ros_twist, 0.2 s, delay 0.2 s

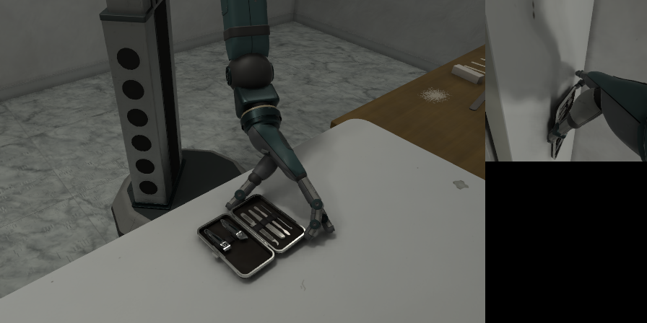R 283 -673 7, -32 -66 -68, 90 -43 -2, 96, tips 10 -7 124, 26 144 97, 4 122 117. Camera 276 -1113 451, -5 79 -61, 100 8 3

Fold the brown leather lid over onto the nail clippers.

twist: {linear: {x: 0.004, y: 0.005, z: 0.004}, angular: {x: -0.20, y: 0.02, z: 0.06}}
gripper: {position: 0.096}
thumb: {thumb_x: 0.000, thumb_y: 0.000, thumb_z: 0.000}
index: {index_x: 0.000, index_y: 0.000, index_z: 0.000}
middle: {middle_x: 0.000, middle_y: 0.000, middle_z: 0.000}
